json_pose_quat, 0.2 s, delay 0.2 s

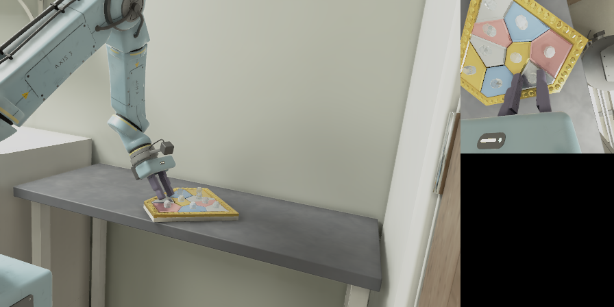R 491 -135 37, -8 -58 -81, -99 14 0, 24. Camera -265 -555 329, 93 31 -20, 34 -94 9
{"arm": {"position": [0.491, -0.135, 0.037], "rotation": [0.233, 0.623, -0.718, 0.204], "gripper": 0.024}}

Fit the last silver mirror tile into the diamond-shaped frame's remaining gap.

{"arm": {"position": [0.489, -0.134, 0.049], "rotation": [0.233, 0.625, -0.717, 0.205]}}
